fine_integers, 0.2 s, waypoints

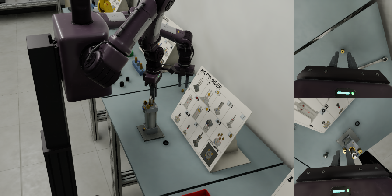R 344 20 184, 0 0 -100, -62 -79 0, 18. L 621 294 47, 0 -1 -100, 82 -58 1, 27. Base. Camera -108 -1211 966, 28 81 -52, 95 -32 0
34353,2019,18446,29653,-10249,17,1799,62130,29434,4653,27812,14409,-105,2729,0,0,0

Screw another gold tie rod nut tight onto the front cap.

34354,1956,18353,31243,-3044,-115,1799,62177,29390,4661,27816,14412,-102,2729,-11,3,-2
